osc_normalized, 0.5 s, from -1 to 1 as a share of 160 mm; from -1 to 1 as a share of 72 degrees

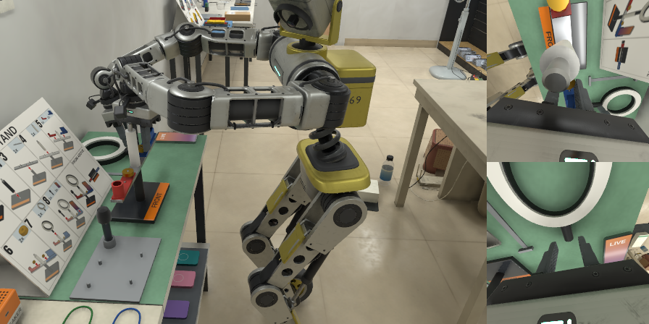R 548 -176 859, -25 5 -97, -19 -98 0, 40. L 479 40 951, 0 0 -100, 87 -49 0, 25. Base. Camera 324 1006 1472, -11 -85 -52, -99 12 1

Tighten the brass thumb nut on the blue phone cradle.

[0.000, 0.000, 0.000, 0.000, 0.000, 0.000, 0.28, 0.000, 0.000, 0.000, 0.000, 0.001, -0.184, 0.26, 0.000, 0.000, 0.000]
